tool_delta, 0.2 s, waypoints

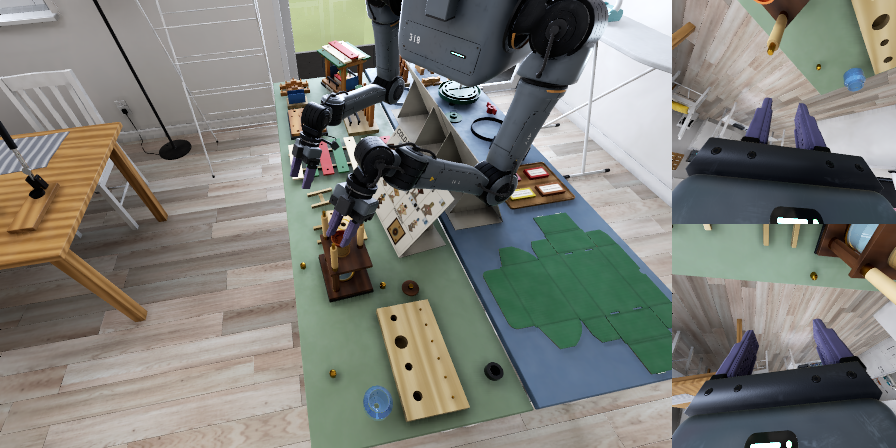R -143 707 761, -31 88 -36, 53 -15 -83, 78. L -13 596 440, -37 87 -32, 74 7 -67, 34. Base. Camera 974, -3 78 62, 100 3 0

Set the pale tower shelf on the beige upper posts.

R557519522489494463500 L460544469502490489500 B500500500
